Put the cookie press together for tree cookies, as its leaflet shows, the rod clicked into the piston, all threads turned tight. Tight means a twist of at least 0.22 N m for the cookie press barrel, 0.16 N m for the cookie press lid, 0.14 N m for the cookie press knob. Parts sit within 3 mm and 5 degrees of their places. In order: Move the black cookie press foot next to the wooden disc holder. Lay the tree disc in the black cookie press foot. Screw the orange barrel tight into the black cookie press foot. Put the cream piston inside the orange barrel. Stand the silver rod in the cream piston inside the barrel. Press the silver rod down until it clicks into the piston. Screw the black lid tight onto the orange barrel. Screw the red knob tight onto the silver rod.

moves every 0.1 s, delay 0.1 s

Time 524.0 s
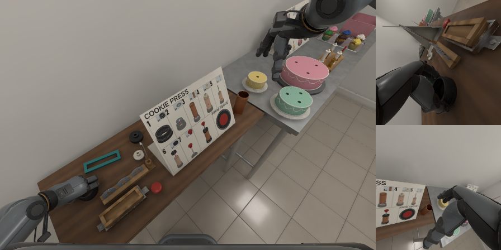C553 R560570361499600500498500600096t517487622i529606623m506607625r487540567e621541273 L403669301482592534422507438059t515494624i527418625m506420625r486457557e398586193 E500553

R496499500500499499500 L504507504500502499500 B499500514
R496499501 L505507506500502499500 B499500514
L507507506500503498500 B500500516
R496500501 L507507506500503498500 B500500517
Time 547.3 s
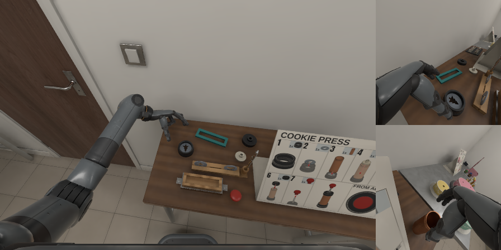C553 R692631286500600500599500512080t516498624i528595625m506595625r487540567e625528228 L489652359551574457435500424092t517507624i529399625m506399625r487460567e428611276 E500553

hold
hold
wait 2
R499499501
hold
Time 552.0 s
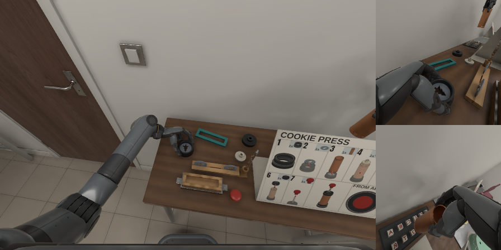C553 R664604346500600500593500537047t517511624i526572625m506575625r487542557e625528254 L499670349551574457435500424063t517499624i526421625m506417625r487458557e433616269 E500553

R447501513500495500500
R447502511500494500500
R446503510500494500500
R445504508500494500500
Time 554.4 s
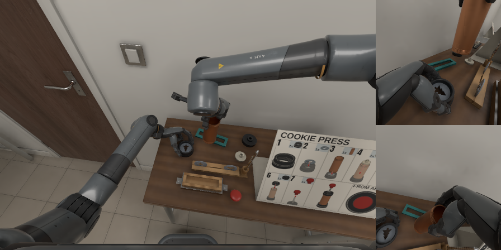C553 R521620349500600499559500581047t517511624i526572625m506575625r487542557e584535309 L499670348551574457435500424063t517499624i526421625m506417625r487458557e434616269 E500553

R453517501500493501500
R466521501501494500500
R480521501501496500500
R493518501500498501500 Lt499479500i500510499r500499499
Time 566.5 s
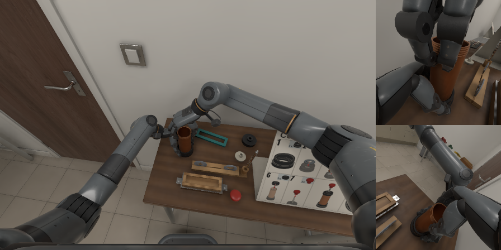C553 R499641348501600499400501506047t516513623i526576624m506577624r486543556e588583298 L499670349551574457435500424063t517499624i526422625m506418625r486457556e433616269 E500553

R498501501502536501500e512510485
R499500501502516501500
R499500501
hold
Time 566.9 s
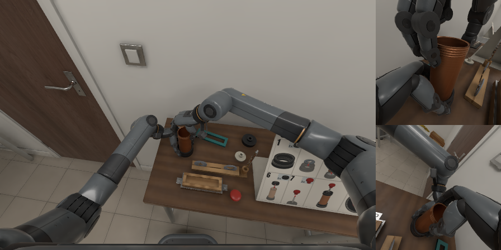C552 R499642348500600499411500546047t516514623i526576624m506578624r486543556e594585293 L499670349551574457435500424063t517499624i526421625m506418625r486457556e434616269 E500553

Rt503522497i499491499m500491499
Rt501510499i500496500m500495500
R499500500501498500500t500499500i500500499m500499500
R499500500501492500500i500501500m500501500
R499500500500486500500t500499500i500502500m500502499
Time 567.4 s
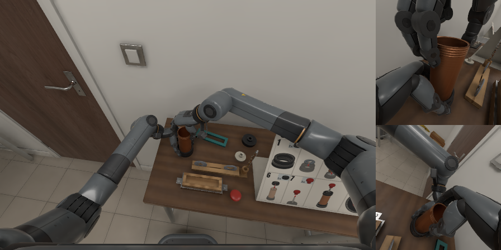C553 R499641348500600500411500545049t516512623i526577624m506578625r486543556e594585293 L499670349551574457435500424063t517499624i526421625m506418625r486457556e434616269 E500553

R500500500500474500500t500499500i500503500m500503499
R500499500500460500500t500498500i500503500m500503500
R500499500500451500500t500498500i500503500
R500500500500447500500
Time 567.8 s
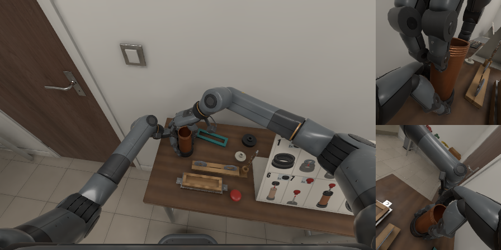C553 R499641348500600500400500509055t516509623i527579624m506581624r486543556e590586295 L499670349551574457435500424063t517499624i526421625m506418625r486457556e434616269 E500553

R501500500499446500500t499499500
R501499500499446500500
R501499500500445500500
R501499501500445499500t500501500
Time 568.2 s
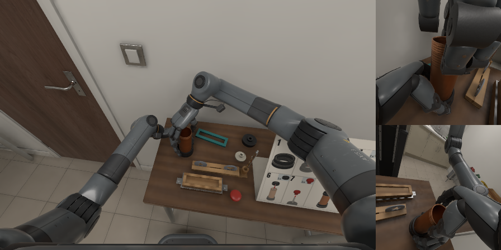C553 R499641347499600500424499435058t515507624i527581624m506582624r486543556e573582305 L499670348551574457435500424063t517499624i526421625m506418625r486457556e434616269 E500553

R501500501500445498500
R500500501500445499500t501502500i500501500m500501500r500499502
R501499501500445499500r500499503
R502499501500445498500i500501500r500499503
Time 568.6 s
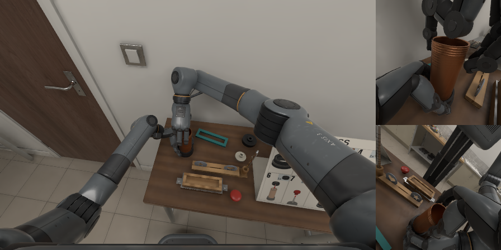C553 R499642347498600500496500400058t515508623i527581624m506582624r486543557e551574310 L499670348551574457435500424063t517499624i526421625m506418625r486457556e434616269 E500553

R502500502501445498500
R501500502501446499500i500501500r500499504
R501500502500446499500t501501500r500499505
R501500502500446499500r500499505
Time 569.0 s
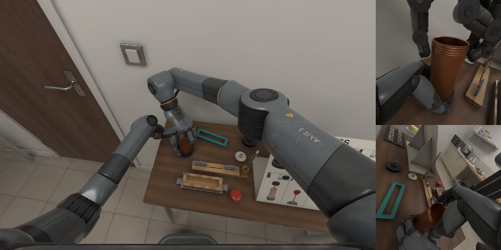C553 R500641348499600500571501430058t516509623i527582624m506583624r487541560e541567311 L499670348551574457435500424063t517499624i526421625m506418625r486457556e434616269 E500553

R501500501500446499500r500499504
R500500501500445500500t500501500
R500500501500446500500
R500500501500446500500
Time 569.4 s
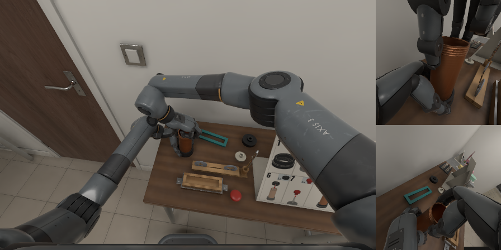C553 R500641348500600500600500505057t517509623i527583624m506583624r487540566e546558314 L499670348551574457435500424063t517499624i526421625m506418625r486457556e434616269 E500553

R499500500499447499500m500501500
R499500500499447499500
R499500499499457500500
R500499499500478500500
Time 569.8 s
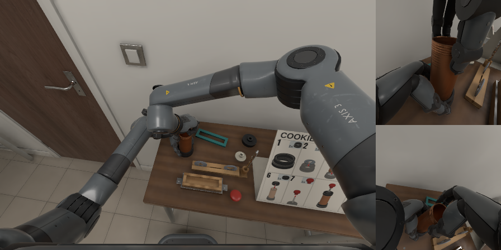C553 R499641349501600500564500577057t517510623i527583624m506583624r487540566e557547316 L499670348551574457435500424063t517499624i526421625m506418625r486457556e434616269 E500553

hold
hold
hold
hold
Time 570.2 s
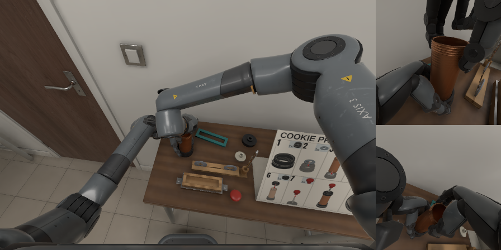C553 R499641348501600500548499588057t517510623i527583624m506584624r487540566e560544315 L499670348551574457435500424063t517499624i526421625m506418625r486457556e434616269 E500553

R500501500500502500500t500503500i500497500m500498500
Rt500505500i499495500m500495500
R500500500500503500500t500505500i499495500
R500500500500503500500t501500500i500495500m500495500
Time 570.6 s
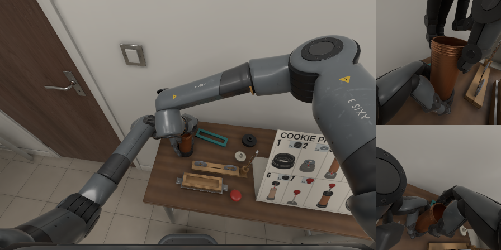C553 R499641348501600500550499587053t517512624i527580624m506582624r487540566e560545316 L499670348551574457435500424063t517499624i526421625m506418625r486457556e434616269 E500553

R500500500500505500500t500501500i500500501m500500501
R500500500500508500500t501509499i500497500m500497499r500501499
R500500500500519500500t501518498i500493499m500494498r500500497
R501501500500532501500t502522496i499489498m500490497
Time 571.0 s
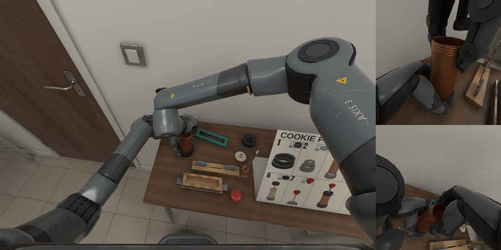C553 R499641348501600500557499582051t516512623i526579625m506579625r487540566e558546316 L499670348551574457435500424063t517499624i526421625m506418625r486457556e434616269 E500553

R501501500500544501500t502521497m500491498r500500497
R501500500500551500500t502522497i499489499m500489498r500500497
R501500500500554500500r500500497
R500501499500554500500r500500497
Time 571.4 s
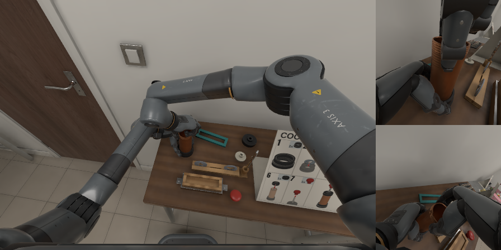C553 R499641348500600500594500534048t516514623i526578624m506579624r487540562e550554315 L499670348551574456435500424063t517499624i526421625m506418625r486457556e434616269 E500553

R500501499500553500500
R500501499500554500500i499488498r500501497
R500501499500554500500
R500501499501554500500
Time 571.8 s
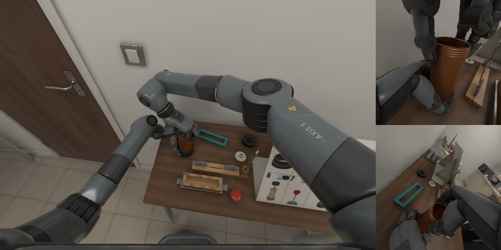C553 R500641348500600500589500454048t517515624i526578625m506579624r487540559e541564312 L499670348551574457435500424063t517499624i526421625m506418625r486457556e434616269 E500553

R500501499501554500500r500501499 Li500508499m499509499
R500501499501554501500
R500501499501554501500
R499501499500554501500
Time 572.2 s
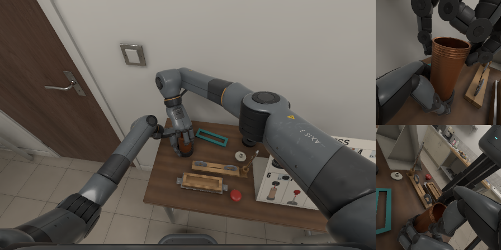C553 R500642348500600500526500403048t517514624i526578625m506578624r487542557e544570311 L499670348551574457435500424063t517499624i526422625m506418625r486457556e434616269 E500553

R499501499500554501500
R498501499500555500500
R498501499501554501500
R498501499501553501500
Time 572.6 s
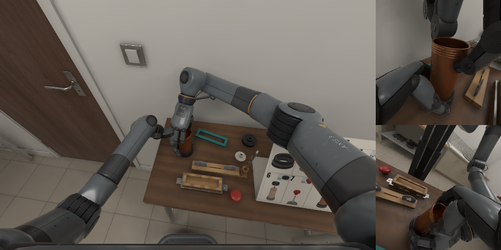C553 R499642348501600500447500415048t517513624i526577625m506577624r487542557e564577309 L499670348551574457435500424063t517499624i526422625m506418625r486457556e433616269 E500553

R498501499501547501500e544515479
R498501500501540501500
R498501501501531501500t504523496i499491499m500491498r500501500
R498501501501523501500
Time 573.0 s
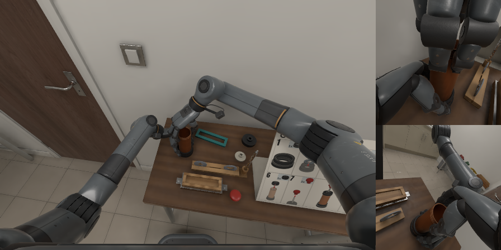C552 R499642348501600500405501470048t513513624i526576624m506578624r487542557e583583301 L499670348551574456435500424063t516499624i526422625m506418625r486457556e433616269 E500553

R498501501501513501500t508524496 L500502502500499500500
R499501502 L500502502
hold
R499501502500501500500t510523496m500489497
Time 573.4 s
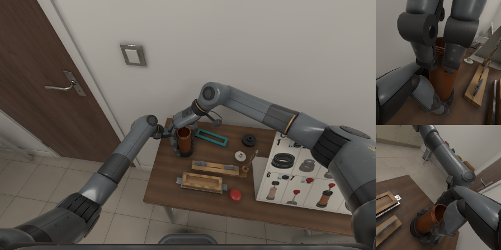C552 R499642348500600500400500490047t512514623i526575625m506579625r486543557e588583299 L499670348551574456435500424063t516499624i526422625m506418625r486457556e434616270 E500553

hold
R499501502500502500500
R499501502500508500500t510523496
R499501502501513500500 Lt503479500i500508499m499509498
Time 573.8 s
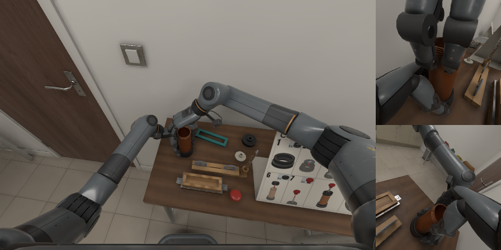C552 R499642348500600500400500491047t513514623i526575625m506579624r486543557e588583299 L499670348551574456435500424063t516499624i526422625m506418625r486457556e434616270 E500553

R500501502501510500500
R500501502
hold
hold
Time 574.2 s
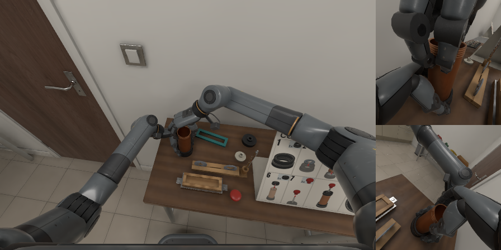C552 R499642348500600500400500502047t515514624i526575625m506579624r486543557e590583297 L499670348551574456435500424062t516499624i526422625m506417625r486457556e434616270 E500553

R500500501t506518498i499495499m500492499 Lt502485501i500505499m499507499
Rt502506500i500498500m500497500 L499501502t501495501i500502500m500503500
R500499501t500499500i500501500m500501500 L499500502t500501500i500499500m500499500
R500498501500500500500t500499500i500501500 L498499503t500501500i500499500m500499500
R500493501500491500500t500499500i500502500m500502500 L494493505t500502500i500498500m500498500
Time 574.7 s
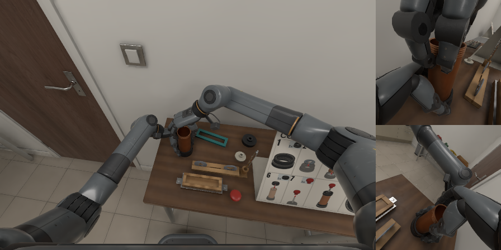C553 R499642347500600500400500502049t515513624i526575625m506580625r486543557e590583297 L499670348551574456435500424065t517500624i526421625m506416625r486457556e434616269 E500553

R500487500500480500500t500498500i500503500m500502500 L489484509500498499500t500502500i500498500m500498500
R501480499501469500500t500495500i501507500m500505500r500499501 L482474514498494497500t500505500i501493500m500493500r500501502
R503475499501461500500t501491500i501512500m500510500r500499505 L476468516495489493500t500507499i501486499m500489499r500501505
R511477499501457500500r500498506 L471466506492480486500t500504500i501486500r500501505
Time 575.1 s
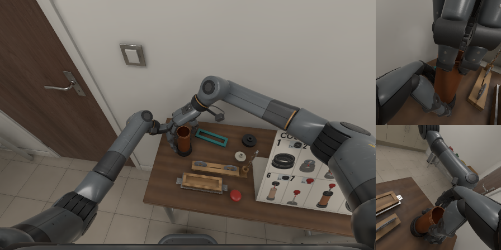C553 R499636347499600501403499475055t515510624i527579625m506583625r486543557e586581300 L494663352554573458439500421071t517503624i527418625m506413625r486457557e431615270 E500553

R520484499502456501500t501496500m500504500r500498506 L470469494490473481500t500501500r500501505e495516453
R527491498502456502500t501499500r500499505 L478477486492473480500t500497500i500497500r500501505
R531498497501456502500i500501500 L492486484494478483500t500496500r500501504
R532503498501456502500r500500502 L504496489497486489500t500496500r500501503
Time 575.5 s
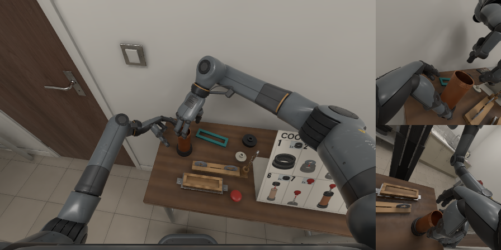C553 R506629347496600503438500421071t516503624i527589625m506591625r487540564e579575306 L484650352581552474469501405086t517506624i528404625m506404624r487459563e429620254 E500553

R531506500500456502500r500500501 L510503495499493494500e504503485
R529508501500456502500e493485507 L507504499
R528509500499456502500e495476509
R529509498499456502500e498470509
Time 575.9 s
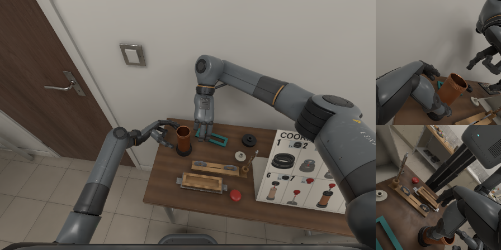C553 R519631346490599500500500400071t517503624i527590625m506591625r487540566e575570309 L486649350589542485483500401082t517503624i528404625m506404624r487460566e431622245 E500553

R529509498499457502500e501470506 L501499499
R529509499498457502500e501478504
R528510499497457502500e506485500
R528511499497457502500
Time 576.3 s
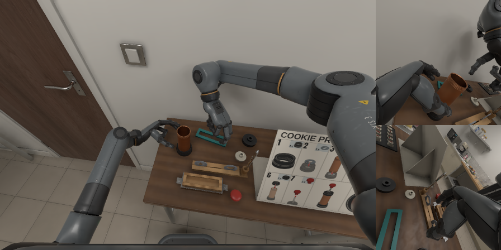C553 R531634346489599492562500421071t517503624i527590625m506591625r487540566e576558312 L487649350589542484483501402082t517502624i528404625m506404624r487460566e431622245 E500553

R526512499497457501500
R525512499497456501500
R524513498497457500500
R524515498497457500500
